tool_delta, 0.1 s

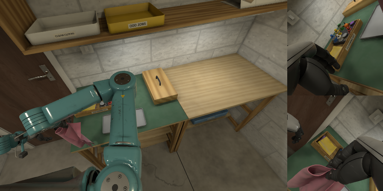R -384 516 298, -1 100 1, -32 -1 95, 0, tips 16 41 125, 24 51 126, 4 50 125. L -552 665 328, 9 98 20, -37 22 -90, 37, tips 15 -21 124, 21 -73 125, 4 -73 126. Base. Camera 1609, -4 75 66, 100 6 0

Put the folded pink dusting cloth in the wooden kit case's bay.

R506489510502500499500t503526488i495483492m501492495 L499510506506500501501t500501500i500499500m500500500 B500500500
